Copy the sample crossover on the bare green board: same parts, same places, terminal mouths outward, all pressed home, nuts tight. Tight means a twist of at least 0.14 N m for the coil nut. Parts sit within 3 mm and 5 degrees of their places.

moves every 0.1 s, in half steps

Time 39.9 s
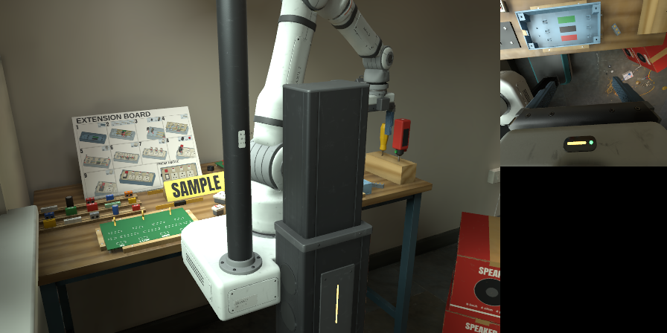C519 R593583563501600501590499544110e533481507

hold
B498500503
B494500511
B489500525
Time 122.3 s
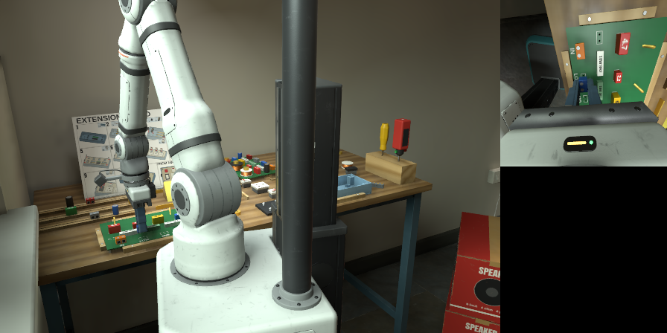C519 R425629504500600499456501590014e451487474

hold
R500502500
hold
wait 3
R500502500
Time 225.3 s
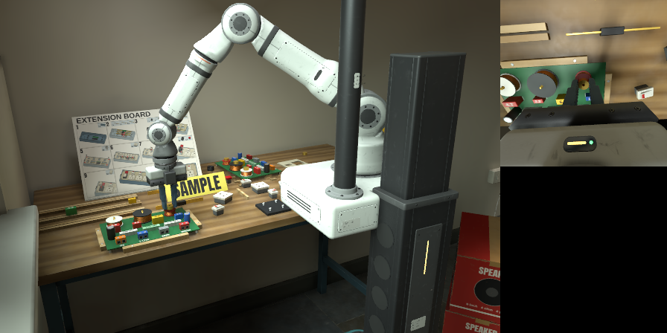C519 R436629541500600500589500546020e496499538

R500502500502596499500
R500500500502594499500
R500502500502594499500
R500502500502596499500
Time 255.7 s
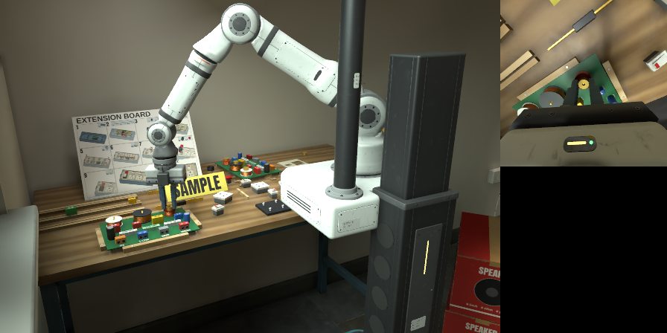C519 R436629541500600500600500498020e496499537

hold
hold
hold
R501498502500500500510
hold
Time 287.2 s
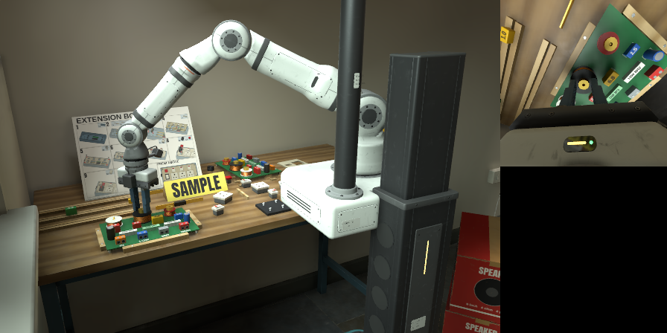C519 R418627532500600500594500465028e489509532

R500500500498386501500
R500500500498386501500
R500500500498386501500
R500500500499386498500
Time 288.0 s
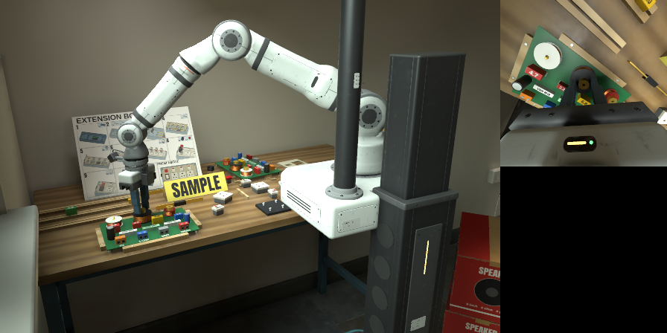C519 R418627532500600500528500596028e489509532

R500500500500386500500
R500500500500386500500
R500500500500386500500
R501500502499386498500
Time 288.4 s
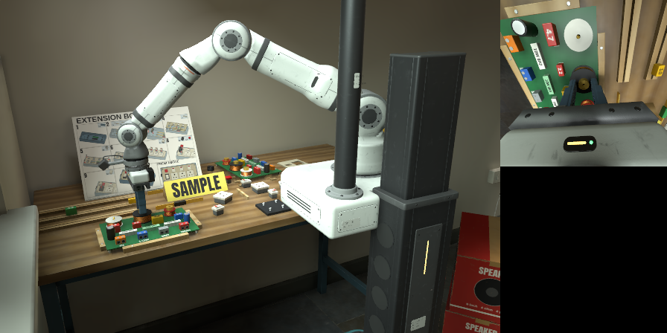C519 R418627532500600500449500586028e489509532

R502500499499386498500
R500500500498386501500
R500500500498386501500
R500498500500386500500
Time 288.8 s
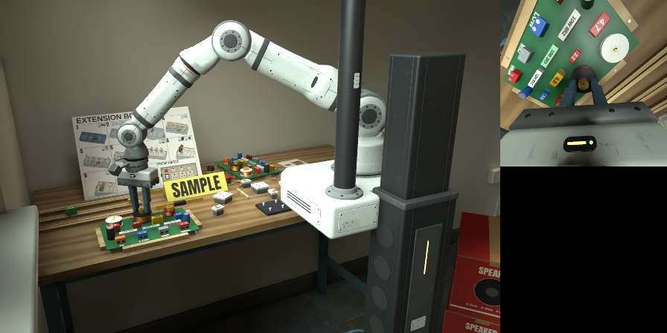C519 R418627532500600500402500521028e489509532

R500498500500384500500
R500500500498384501500
R500500500498386501500
R500500500500386500500
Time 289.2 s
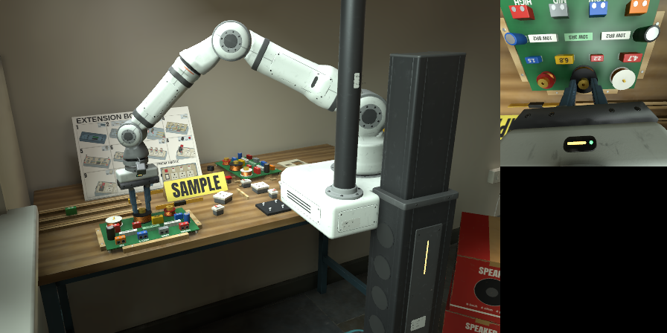C519 R418627532500600500418500442028e489509532

R500498500500386500500
R500500500500394500500
R500500500498432501500
hold
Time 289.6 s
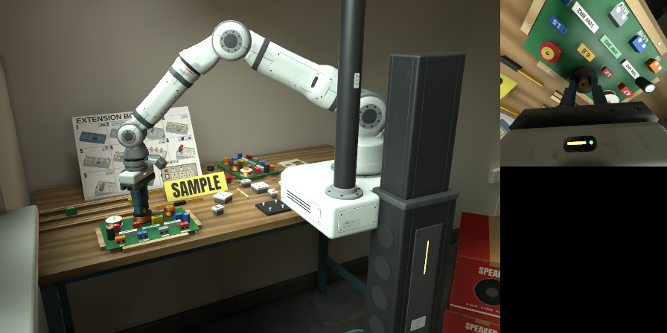C519 R418627532500600500474500403028e489509532

R500498500500496500500
R500500500500500500472
R500500500
hold
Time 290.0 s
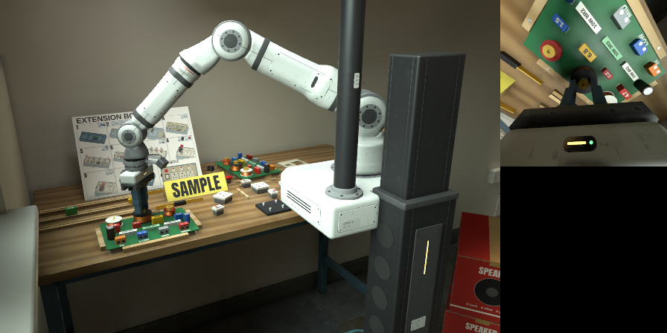C519 R418627532500600500476500403022e489509532

hold
hold
hold
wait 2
R500498500502546499500
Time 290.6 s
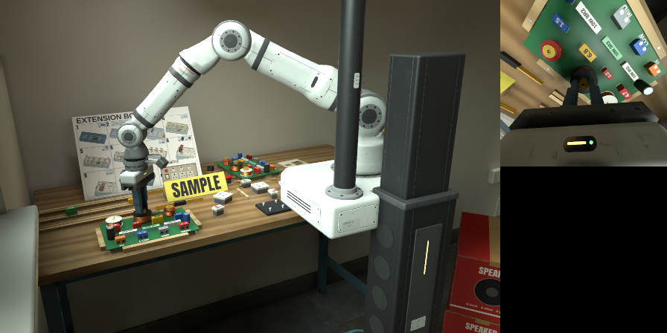C519 R418627532500600500474500404020e489509532

R500500500502592499500
R500500500502612499500
R500500500502614499500
R500500500502614499500
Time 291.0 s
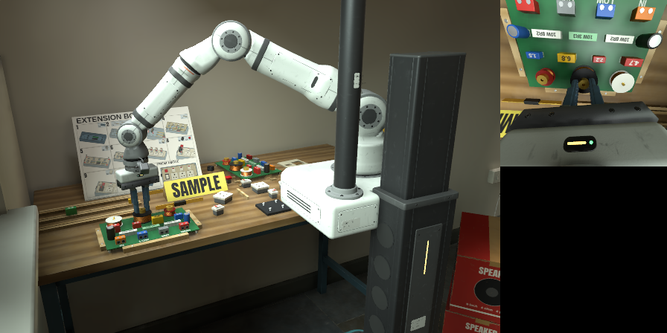C519 R418627532500600500412500452020e489509532

R500500500502614499500
R500500500502614499500
R500500500502614499500
R499500498500614500500
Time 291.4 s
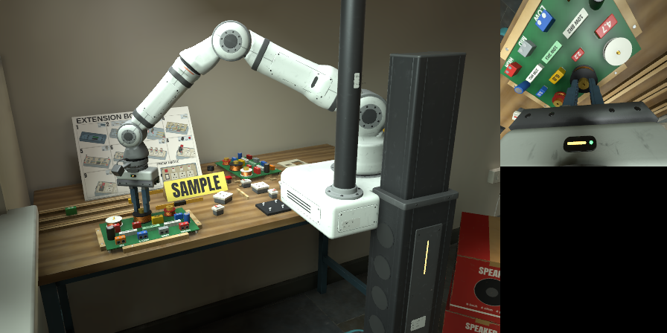C519 R418627532500600500405500531020e489509532

R499500498500614500500
R499500498500616500500
R499500498502616499500
R500500500502614499500
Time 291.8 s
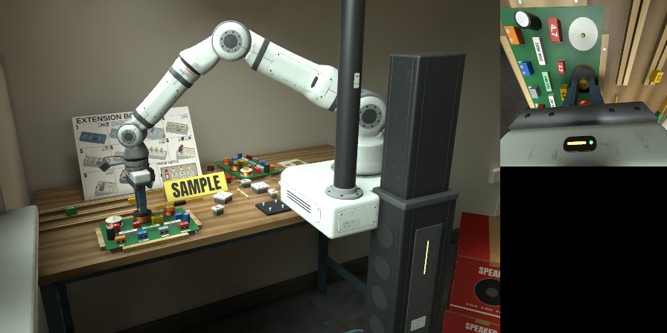C519 R418627532501600500459500591020e489509532

R500500500503614501500
R500500500503614501500
R500500500503614501500
R500500500500614500500
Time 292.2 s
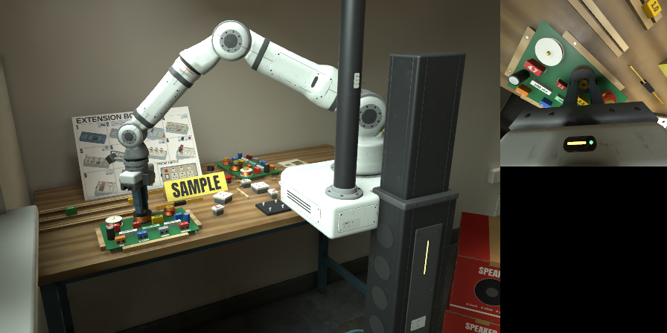C519 R418627532500600500538500592020e489509532

R500500500500614500500
R500500500502616499500
R500500500502616499500
R500500500502614499500
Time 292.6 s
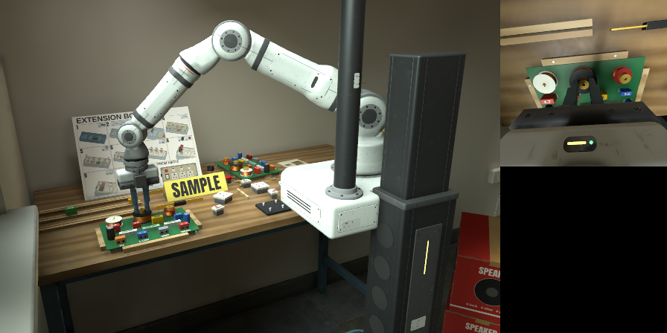C519 R418627532500600500594500534020e489509532

R500500500502614499500
R500500500502614499500
R500500500502614499500
R500500500503614501500
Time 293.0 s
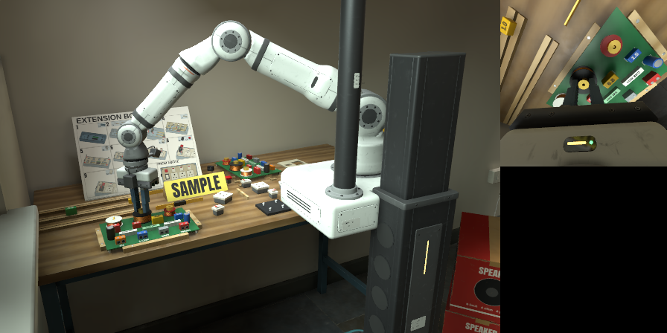C519 R418627532500600500589500455020e489509532

R500500500503614501500
R500500500501614502500
R500500500500608500510
R500500500500570500508
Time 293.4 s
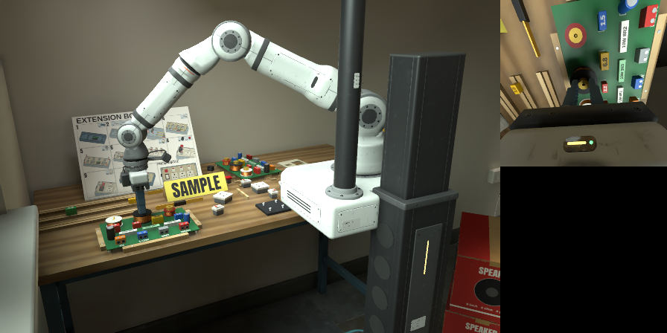C519 R418627532500600500532500405020e489509532

hold
R500500500500504500500
hold
hold
R500500500500454500500
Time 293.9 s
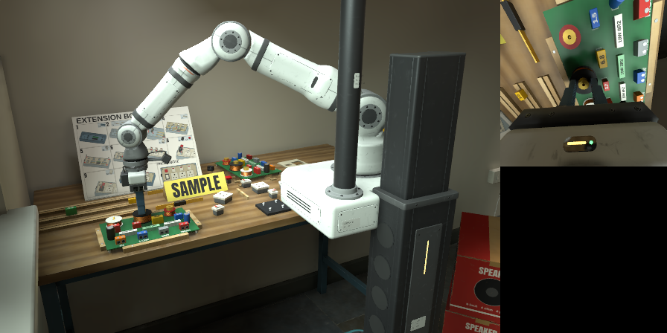C519 R418628532500600500530500405028e489509532

R500500500500408500500
R500498500500388500500
R502498499498386501500
R502498499498386501500
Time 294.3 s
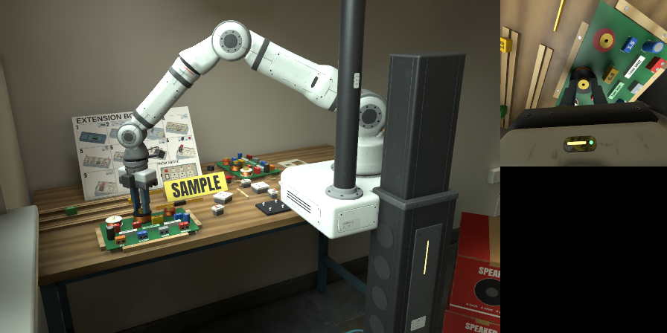C519 R418627532500600500589500455028e489509532

R501500502498386501500
R498500501500386500500
R500500500500386500500
R500500500499386498500
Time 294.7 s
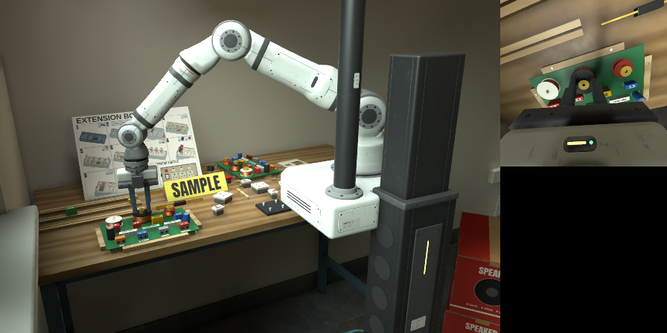C519 R418627532500600500594500534028e489509532

R500500500499386498500
R500500500498386501500
R502498499498386501500
R500498500500386500500
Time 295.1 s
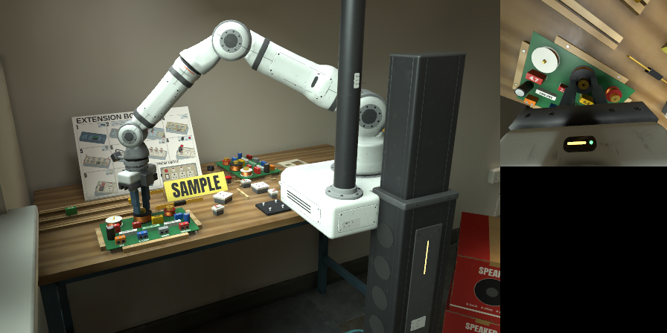C519 R418627532500600500539500592028e489509532

R500500500500386500500
R500500500499386498500
R500498500499386498500
R500498500498384501500
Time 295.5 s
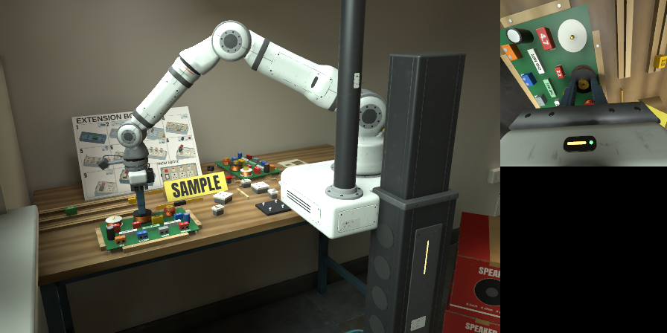C519 R418627532500600500459500591028e489509532

R500500500498384501500
R500500500500386500500
R500500500500386500500
R500500500500386500500
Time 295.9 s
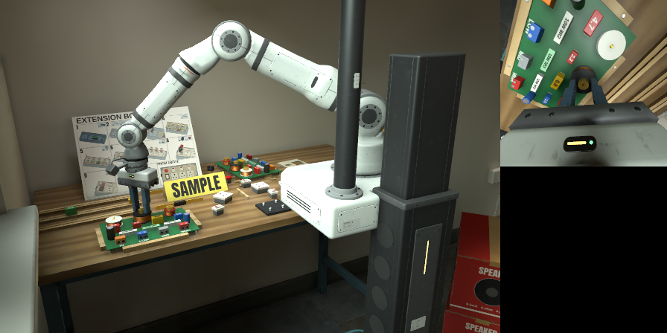C519 R418627532500600500405500531028e489509532

R501498502498386501500
R502498499497386499500
R500500500500386500500
R499500498500386500500
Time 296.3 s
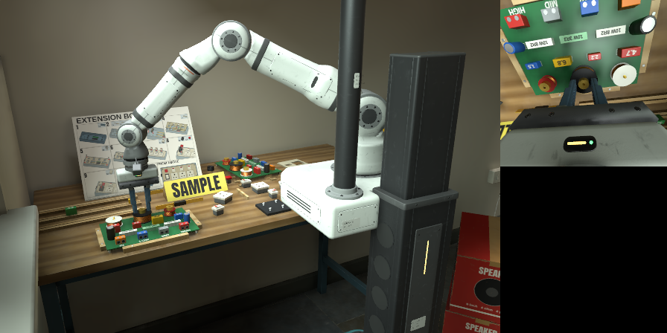C519 R418627532500600500412500452028e489509532

R500500500500386500500
R500498500498386501500
R500500500498394501500
R500498500500432500500
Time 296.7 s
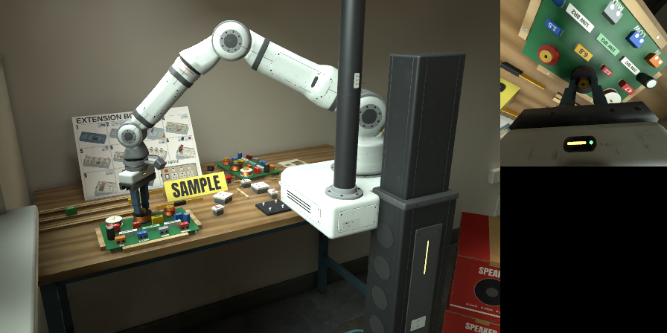C519 R418627532500600500464500407028e489509532

R500500500500472500500
hold
R501500502500500500472
hold
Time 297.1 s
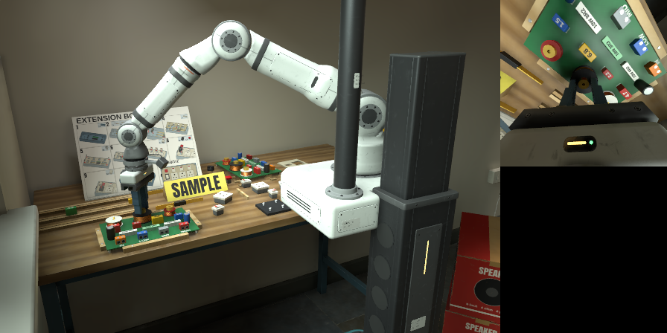C519 R418627532500600500476500403028e489509532

hold
hold
hold
hold
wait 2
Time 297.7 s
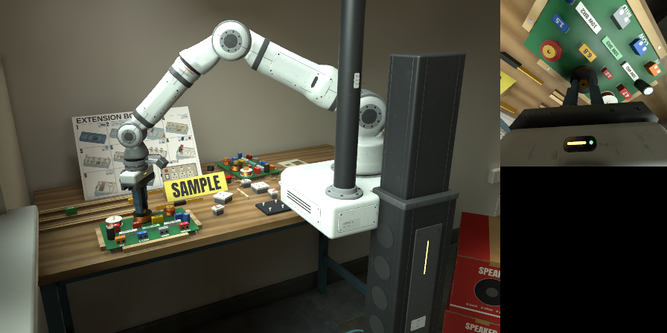C519 R418627532500600500476500403020e489509532

R500500500500544500500
R500500500500586500500
R500500500500604500500
R500500500502606499500
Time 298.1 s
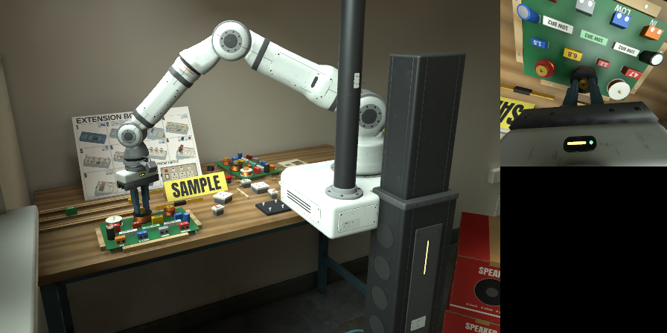C519 R418627532500600500427500432020e489509532

R500500500502606499500
R499500498502606499500
R499500498502606499500
R499500498502606499500
